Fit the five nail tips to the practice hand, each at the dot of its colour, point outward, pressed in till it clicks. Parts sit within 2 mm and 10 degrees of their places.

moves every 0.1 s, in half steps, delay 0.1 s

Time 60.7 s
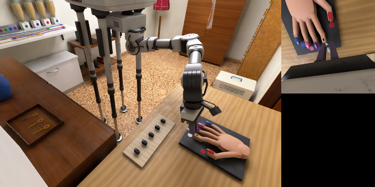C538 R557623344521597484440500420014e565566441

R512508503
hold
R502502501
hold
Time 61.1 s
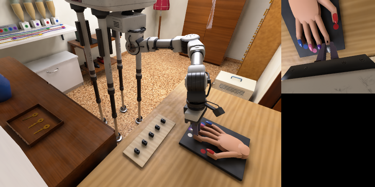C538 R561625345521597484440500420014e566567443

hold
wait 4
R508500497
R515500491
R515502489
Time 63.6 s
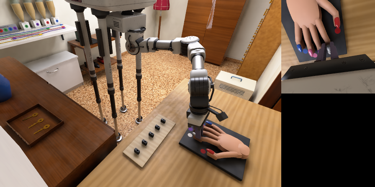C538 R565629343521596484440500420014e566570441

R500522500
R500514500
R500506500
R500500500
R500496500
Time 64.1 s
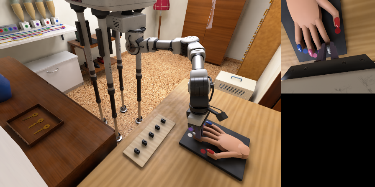C538 R565629343521596484440500420014e566570441

hold
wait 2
R500496500500500500511
hold
hold
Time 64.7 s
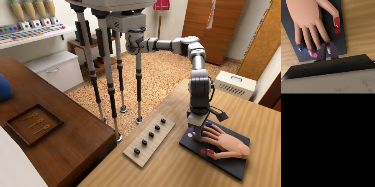C538 R565629343521597484440500420014e566570441

hold
hold
hold
R500496500
R500486500
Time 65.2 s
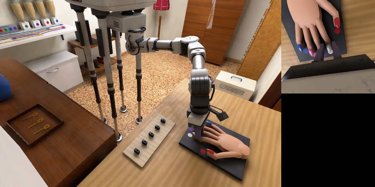C538 R565628343521597484440500420025e566569441

R500470500
R497458503
R490444509
R481434514
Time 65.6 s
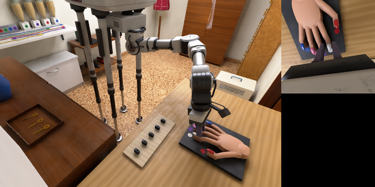C538 R565624343521597484440500420025e566567441

R473434519e497470512
R469446524e501478513
R471460523e500480511
R478472517
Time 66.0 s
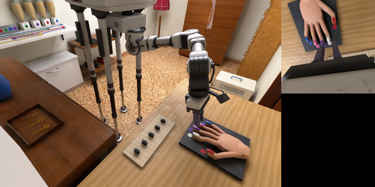C538 R560611347521597484440500420025e565561444

R485482511
R491492507
R495496502
hold
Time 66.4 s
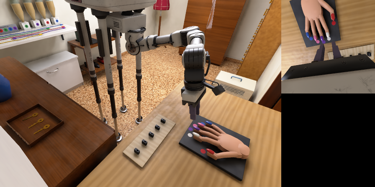C538 R556606349521597484440500420025e565558446

hold
hold
hold
hold
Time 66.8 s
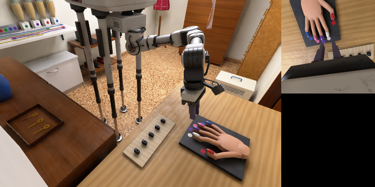C538 R556606349521597484440500420025e565558446

hold
hold
hold
hold
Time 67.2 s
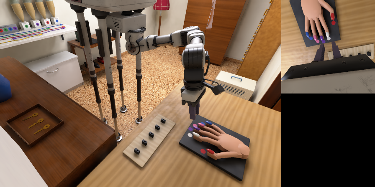C538 R556606349521597484440500420025e565558446

done
